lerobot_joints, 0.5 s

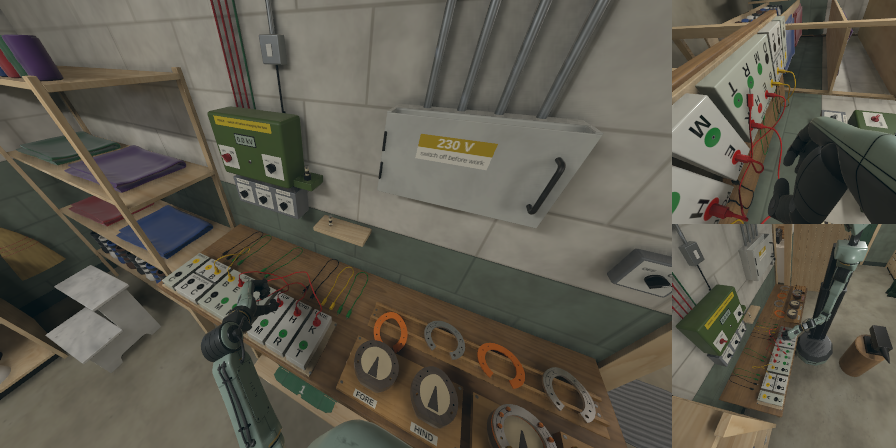R joints 26 4 117 -39 -68 -28, 481 -380 160, -25 -78 -57, 94 -34 5, 11, tips 22 35 129, 24 78 131, 8 52 90, -14 48 79. Torso joints 646. Base. Head -62 38. Camera 71 -76 839, 37 -70 -62, -88 -47 0
{"j1.pos": 26.4, "j2.pos": 4.0, "j3.pos": 116.9, "j4.pos": -39.2, "j5.pos": -67.7, "j6.pos": -28.2, "grip.pos": 9, "thumb_x.pos": 22.4, "thumb_y.pos": 35.0, "thumb_z.pos": 129.2, "index_x.pos": 23.6, "index_y.pos": 77.7, "index_z.pos": 131.0, "middle_x.pos": 8.2, "middle_y.pos": 52.2, "middle_z.pos": 89.6, "ring_x.pos": -13.7, "ring_y.pos": 48.1, "ring_z.pos": 79.5, "t1.pos": 645.7, "forward.pos": 0.0, "left.pos": 0.0, "turn_left.pos": 0.0, "pan.pos": -62.0, "tilt.pos": 38.0}

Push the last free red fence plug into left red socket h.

{"j1.pos": 35.0, "j2.pos": 21.6, "j3.pos": 105.6, "j4.pos": -9.0, "j5.pos": -86.8, "j6.pos": -11.4, "grip.pos": 10, "thumb_x.pos": 22.0, "thumb_y.pos": 34.6, "thumb_z.pos": 129.2, "index_x.pos": 23.6, "index_y.pos": 77.5, "index_z.pos": 130.9, "middle_x.pos": 8.2, "middle_y.pos": 52.4, "middle_z.pos": 89.1, "ring_x.pos": -13.7, "ring_y.pos": 48.1, "ring_z.pos": 79.1, "t1.pos": 645.6, "forward.pos": 0.1, "left.pos": 0.0, "turn_left.pos": 0.0, "pan.pos": -62.0, "tilt.pos": 38.0}
